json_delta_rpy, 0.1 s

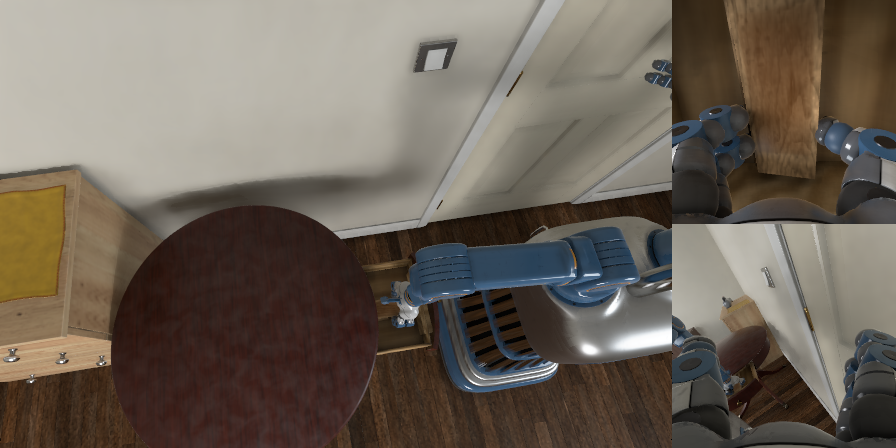R 392 -112 1186, 39 92 -7, 82 -38 -43, 115, tips 0 -72 116, 15 70 117, -15 70 117. L 66 510 671, -2 25 -97, 100 0 -3, 51, tips 0 36 110, 15 -38 114, -15 -37 112. Camera -98 735 1890, 36 -6 -93, -16 -99 0

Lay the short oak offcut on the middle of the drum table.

{"left": {"position": {"x": 0.5, "y": 1.6, "z": 10.4}, "rotation": {"roll": -2.0, "pitch": -0.1, "yaw": 0.0}, "grip": 0.32, "index": {"index_x": 0.1, "index_y": 1.5, "index_z": -1.8}}}
